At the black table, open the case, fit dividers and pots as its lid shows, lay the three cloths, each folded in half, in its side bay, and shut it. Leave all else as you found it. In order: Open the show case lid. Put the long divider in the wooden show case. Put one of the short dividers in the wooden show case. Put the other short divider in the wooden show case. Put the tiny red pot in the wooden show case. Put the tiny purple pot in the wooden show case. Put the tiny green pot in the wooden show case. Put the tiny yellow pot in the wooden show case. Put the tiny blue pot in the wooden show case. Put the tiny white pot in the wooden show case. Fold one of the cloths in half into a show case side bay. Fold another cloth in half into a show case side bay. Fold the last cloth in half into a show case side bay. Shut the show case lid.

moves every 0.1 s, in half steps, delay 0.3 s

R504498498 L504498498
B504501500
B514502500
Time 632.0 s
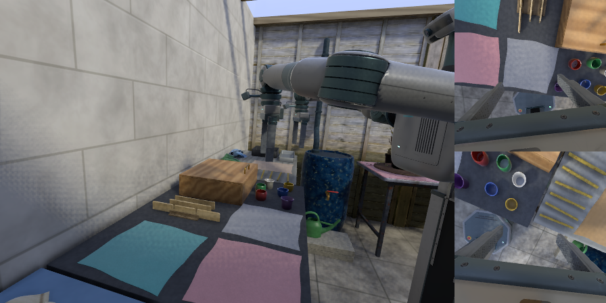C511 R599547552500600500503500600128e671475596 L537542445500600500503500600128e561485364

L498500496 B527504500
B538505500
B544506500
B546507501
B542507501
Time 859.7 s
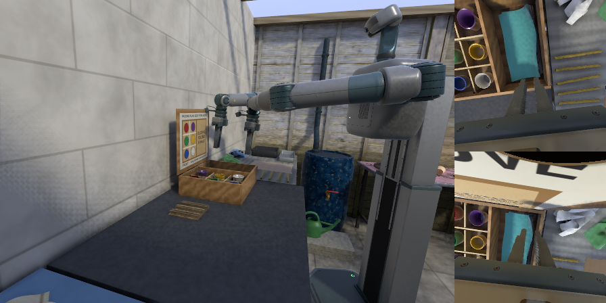C511 R489559574491600503530500595020e570484613 L532562555493600502530500595018e556489470

R514402504504500507507 L530462379499496498500
R511420503503500505500 L530468375499494498500
R509430504503500505508 L529474373499492498500
R506438503 L531478372499492498500
R506440503500500504507 L531482372499492498500
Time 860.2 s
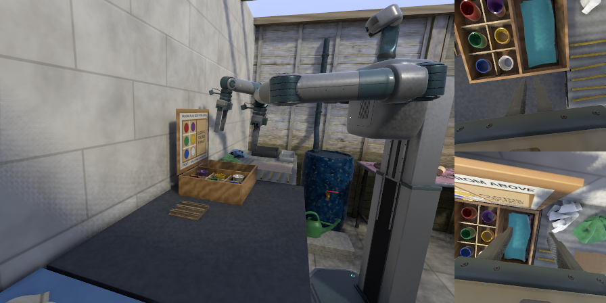C511 R492534575484599505530500595083e573472619 L538552530492600503529499596018e550484445

R507440505500500504500 L531484372499492498500
R507440505501500506507 L531484372499492498500
R507438505503500505500 L531484372499492498500
R507438505503500505507 L531484372499492498500
R507438505 L531484372499492498500
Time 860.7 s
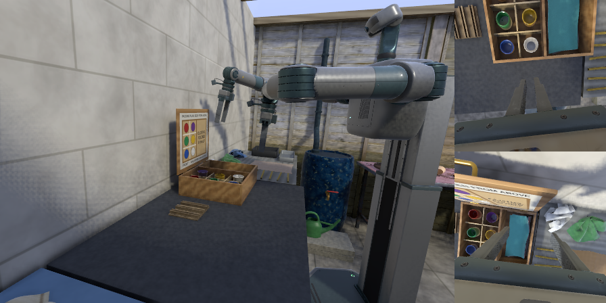C511 R492522576482598506530500595098e575466621 L543548506492600503524499597018e552482419

R507438505502500504508 L531484372499492498500
R507438505503500505500 L531484374499494498500
R507438505503500505505 L531484376499494498500
R507444505501500506500 L528486384500494500500
R506448503500500504503 L526488397500494500500
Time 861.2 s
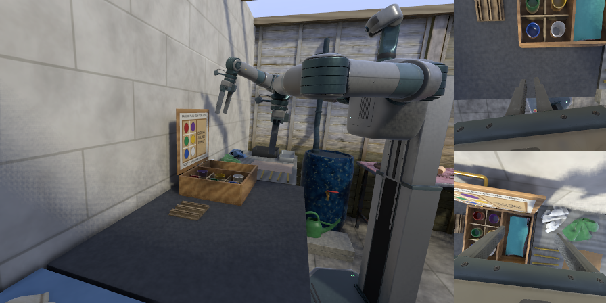C511 R494508578478597507530500595120e577460622 L549545476493600503518499598018e560480393

R505458504 L520490416500494500500
R504468503501500502500 L516492437499496498500
R504480503 L511494462
L507496483
hold
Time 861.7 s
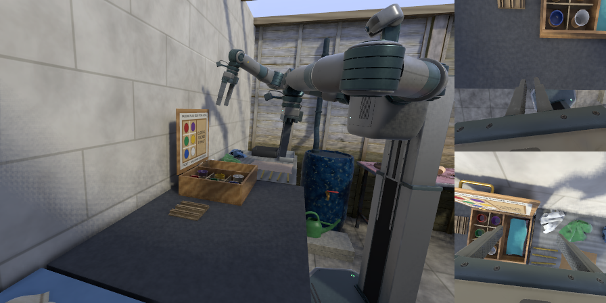C511 R494498579475596508530500595128e578455622 L554542454492600503513498599018e574479370

L502498499
hold
hold
B501504500
B504514500
B507528499
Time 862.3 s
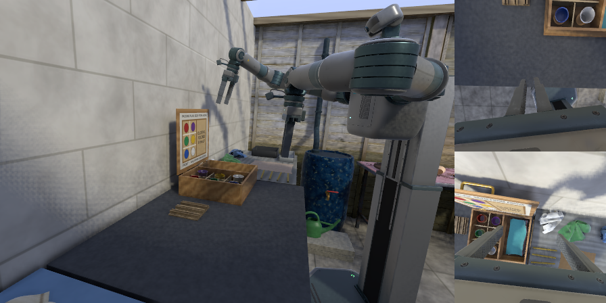C511 R494496579474596508530500595128e578454622 L555542451493600502513498599018e577479366

B510541499
B513551499
B515556499
B514555499
B513550499
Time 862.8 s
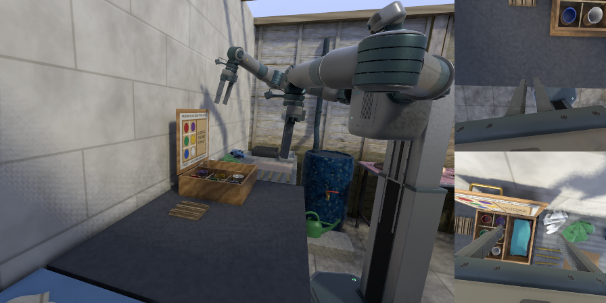C511 R492496570474596508530500595128e575454611 L552542442493600502513499599018e574479356

R506498511 B511541499
B507528499
B503513500
hold
hold
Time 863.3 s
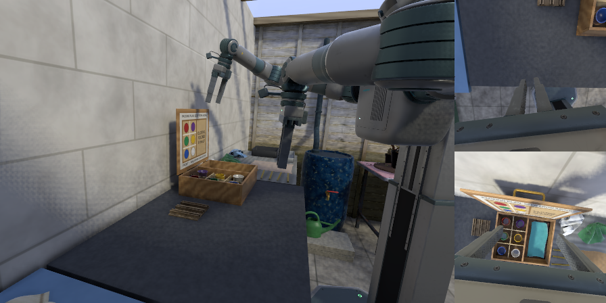C511 R483496540475596509531499595128e568454584 L543542412493600503514498599018e565479328

hold
hold
hold
hold
hold
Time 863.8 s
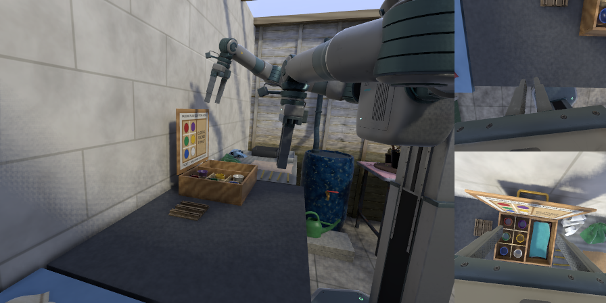C511 R483496539474596508531500595128e567454581 L543542411493600502514499599018e564479325

hold
hold
hold
hold
hold
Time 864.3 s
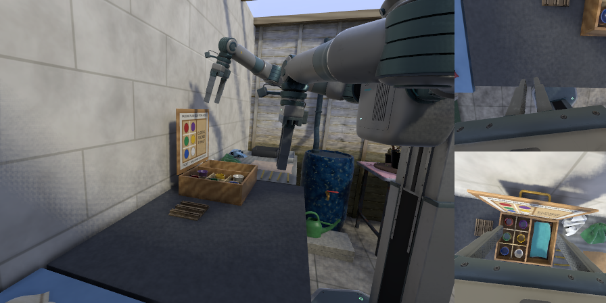C511 R482496538474596509530500595128e566454581 L542542409493600502513498599018e564479325

R490498503
R475500509
R458502514
R444502519
R435502522
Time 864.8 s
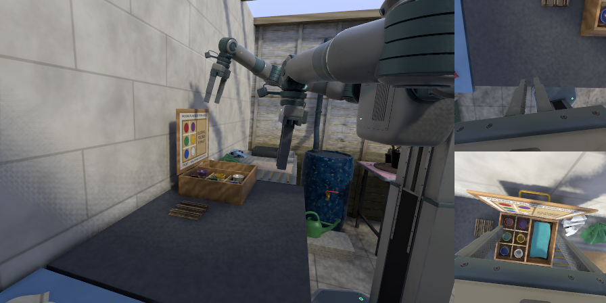C511 R482496538474596508530500595128e566454581 L542542410493600502514499599018e564479325

R430502522
R428502523
R431502524
R431508524502500504500
R435516522
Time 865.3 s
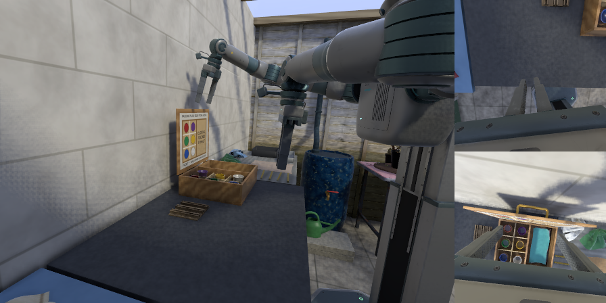C511 R470497542475597508530500595128e561454573 L542542410493600502514499599018e564479325

R452536517
R470552512
R488562507
R495560503
R501550502
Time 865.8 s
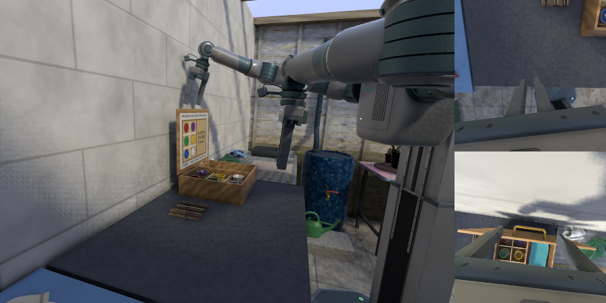C511 R456500547475596508530500595128e554455561 L542542410493600502514499599018e564479325

R503538501
R504522500
hold
hold
hold
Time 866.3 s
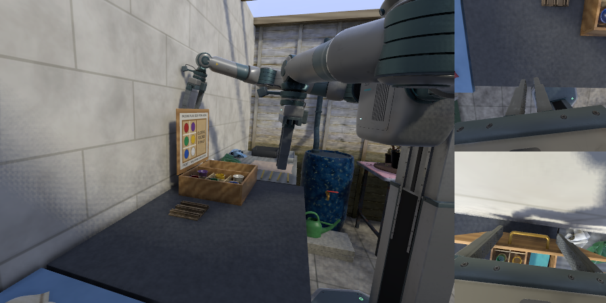C511 R453511548474596509530499595128e553461562 L542542410493600502514499599018e564479325

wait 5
R503498501498500501496
hold
R505498502500500500496
R504498500500500500496
R504498500500500500496
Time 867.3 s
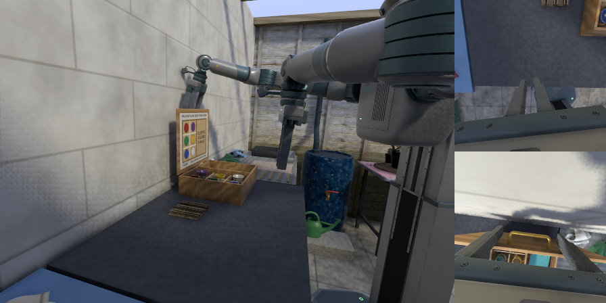C511 R454513547474596509530500595127e554462563 L542542410493600502514499599018e564479325

R503496501500500500496
R503498501500500500496
R504498498500500500496
R504498498500500500496
R504498500500500500496
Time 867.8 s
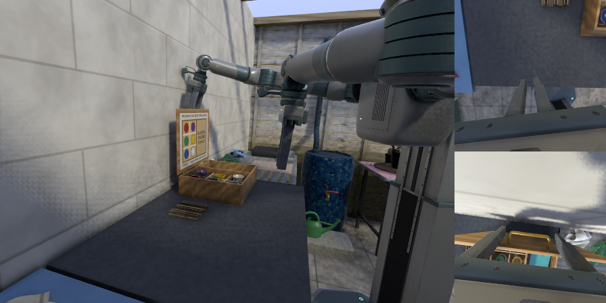C511 R454513548474596508530500595116e554462563 L542542410493600502514499599018e564479325

R504498500500500500496
R503498501500500500496
R503498501500500500496
R503498501500500500496
R504498500501500502496
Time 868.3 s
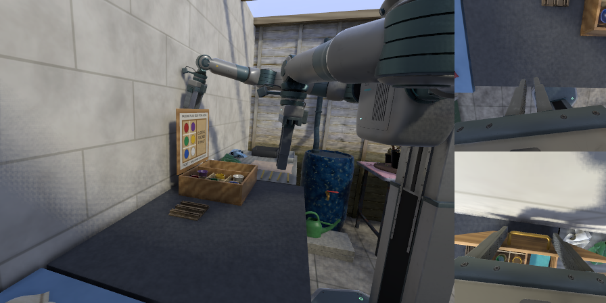C511 R454513548474596508530500595107e554462563 L542542410493600502514499599018e564479325

R504496500501500502496
R504496500500500500496
hold
hold
R503496501500500500496
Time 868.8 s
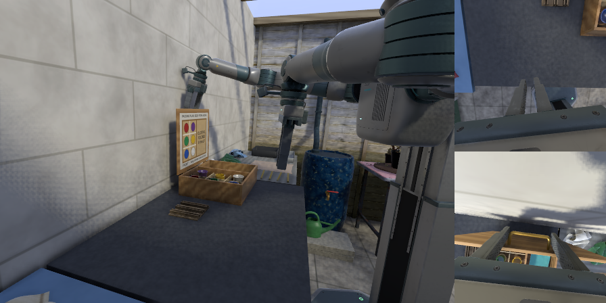C511 R454513548474596509530500595097e554462563 L542542410493600502514499599018e564479325

hold
hold
R504496500
hold
R506496499
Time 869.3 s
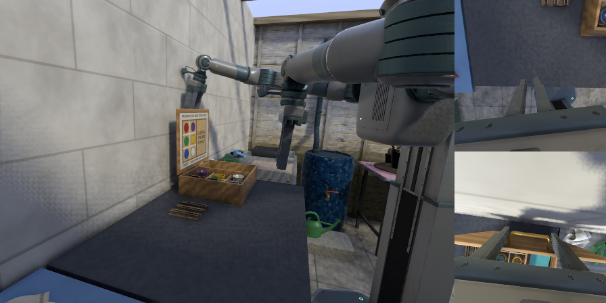C511 R454513548474596508530500595097e553462562 L542542410493600502514499599018e564479325

R517496498501498502500
R528494494
R544494490499498503500
R554494487
R564496483
R567498482498498501500
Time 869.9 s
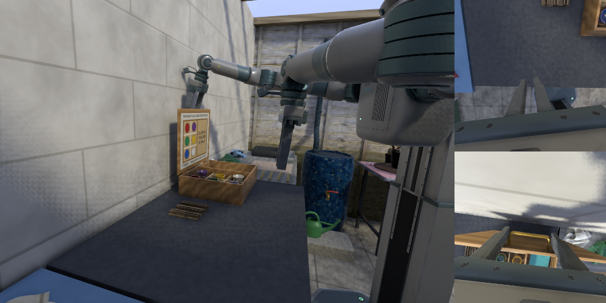C511 R456513547473596509530500595097e555462565 L542542410493600502514498599018e564479325

R569500481
R569504481498498501500
R569506481
R569508481498498501500
R569510481
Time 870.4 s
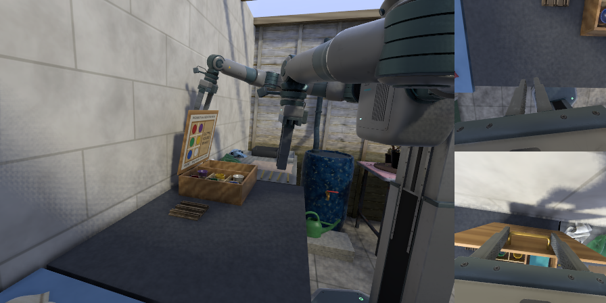C511 R468514543471595510530500595098e561463576 L542542410493600502514498599018e564479325

R569512481
R567516482500498500500
R567518482
R566520483500498500500
R566522483500498500500
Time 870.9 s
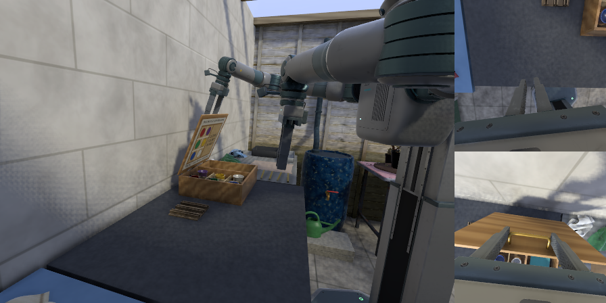C511 R481517539470595509530500595098e568465584 L542542410493600502514498599018e564479325

R564526483
R564528483500498500500
R562530484
R560532485501498502500
R560536485
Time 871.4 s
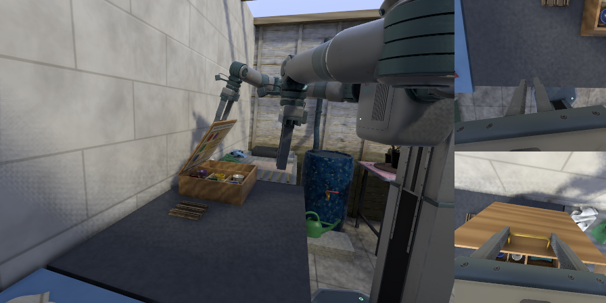C511 R494522535469595510530500595098e572467590 L542542410493600502514498599018e564479325

R559536486
R556540486500498500500
R554542487
R552544487500498500500e509518509
R551546488
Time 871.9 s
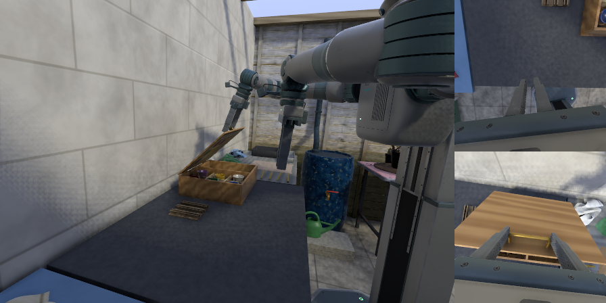C511 R505531531467594510530500595098e576472594 L542542410493600502514498599018e564479325

R549548489500498500500
R547550490
R547552490
R543554490502500499500
R541556491
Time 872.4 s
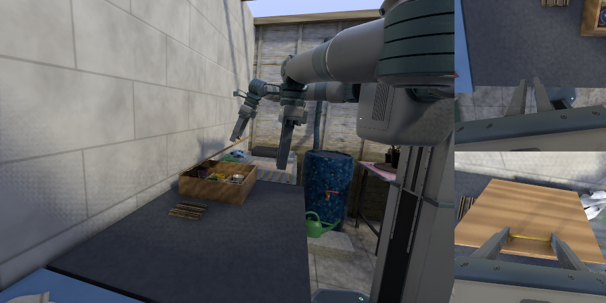C511 R514541529466593510530501595098e578476596 L542542410493600502514498599018e564479325

R539558492502500499500
R537558493
R536560494502498499500
R533562494
R529562495502498499500
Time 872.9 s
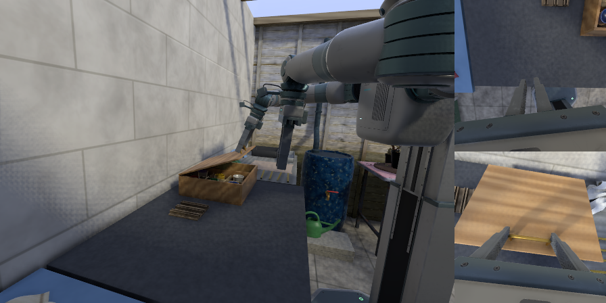C511 R521553526465593511530501595098e579483597 L542542410493600502514499599018e564479325

R528558496
R523552497
R521544497501500497500
R518532499
R515520499
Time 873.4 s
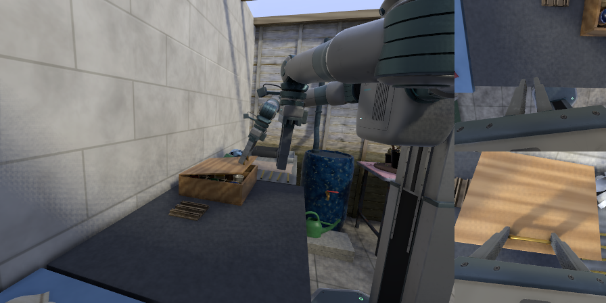C511 R525566525463592511530501595098e580491596 L542542410493600502514499599018e564479325

R513510500501498497500
hold
hold
hold
hold
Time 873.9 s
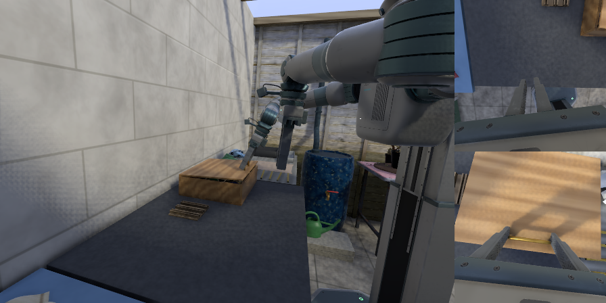C511 R526572525463592511530501595097e581495596 L542542410493600502514499599018e564479325

R512500500
R509502500
R509506500
R507508501e493494495
R507508501e495500496
R505508502e495500496
R504508500
R504510500
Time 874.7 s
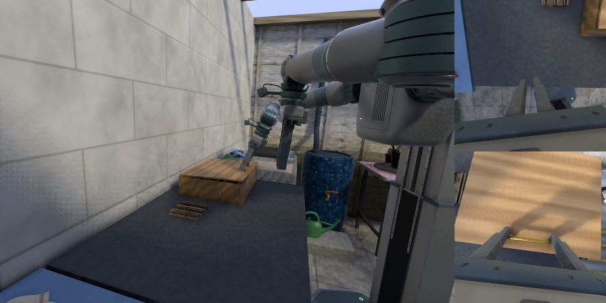C511 R526573525463592511530501595097e581495595 L542542410493600502514499599018e564479325

R504510500
R504510500
R504510500
R504508500
R504508500
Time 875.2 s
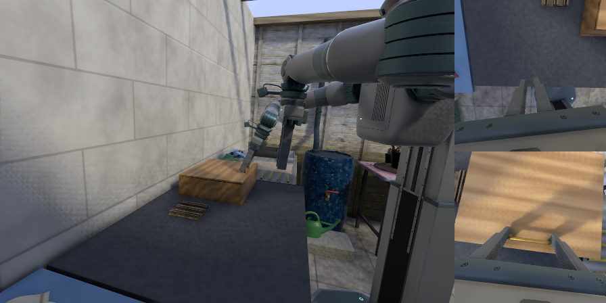C511 R526575525463592511530501595097e581496595 L542542410493600502514499599018e564479325

hold
R503498501500500500500
hold
hold
hold
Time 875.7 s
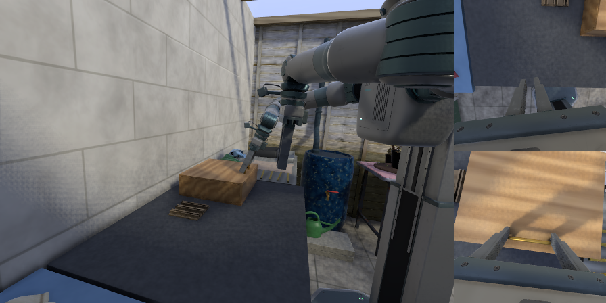C511 R526576525463592511530501595097e581496595 L542542410493600502514499599018e564479325

hold
hold
R503498501502500499528
hold
hold
hold
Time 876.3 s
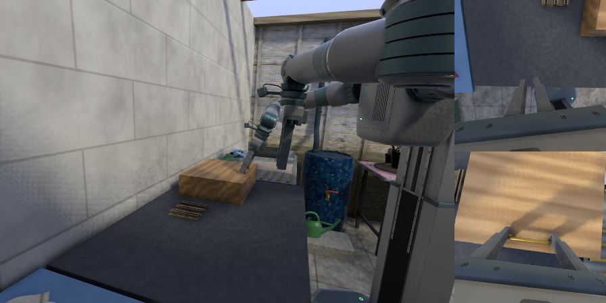C511 R526576525463592511530501595097e581496595 L542542410493600502514499599018e564479325

hold
hold
R510482497 L502498499500500500523
R516464496 L502498499500500500540
R524442494 L502498499500500500524
R529428495499500498500 L503498501500500500526
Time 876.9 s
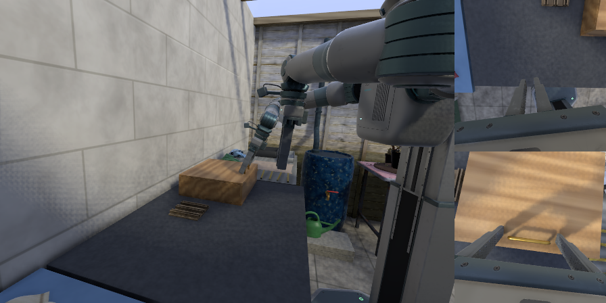C511 R526576525464593512530500595125e580496595 L542542410493600502514499599023e564479325

R535420497496498493500
R539416501495498487500 L503498501500500500522
R542412507494500481500
R543412508493500479500 L502498499500500500521
R541418508493500479500
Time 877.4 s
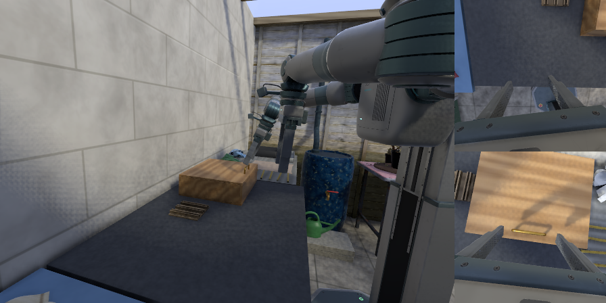C511 R532563524466593510530500596125e581491597 L542542410493600502514499599099e564479325

R536428508495500482500
R531440506496500484500
R523454505498500488500
R515472503e501478502
R507486501
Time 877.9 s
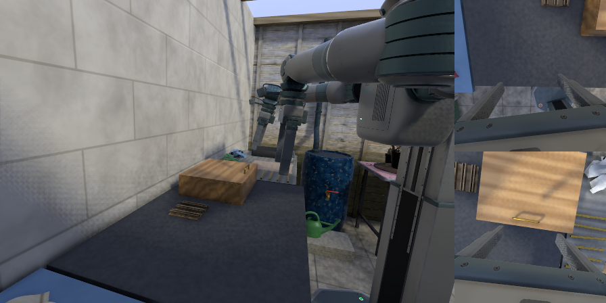C511 R539546526479598506530501596125e584480601 L542542410494600502514499599128e564479325

hold
hold
hold
hold
hold
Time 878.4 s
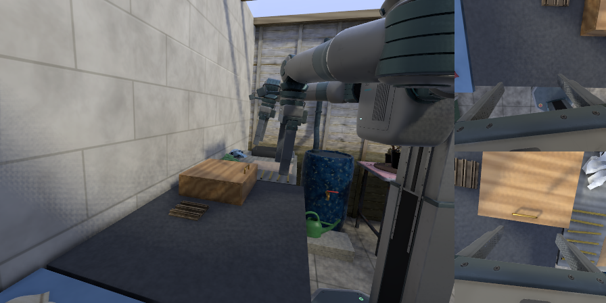C511 R542542526483598505530500596125e585476602 L542542410494600502514499599128e564479325

L504498503
hold
hold
hold
hold
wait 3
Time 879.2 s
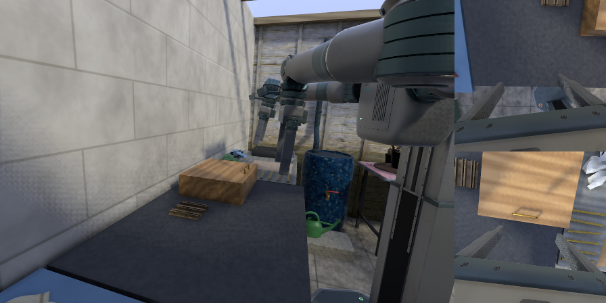C511 R542542526483598505530500596125e585476601 L542542410494600502514499599128e563479325

hold
hold
hold
hold
hold
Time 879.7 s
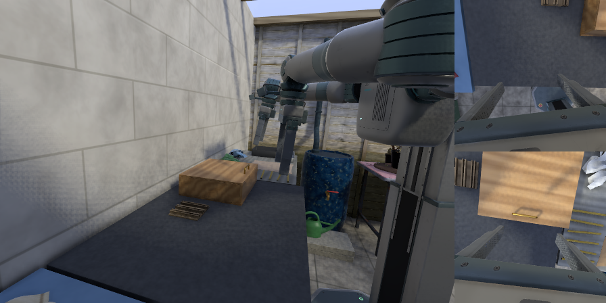C511 R542542526483598505530500596125e585476601 L542542410494600502514499599128e563479325

done
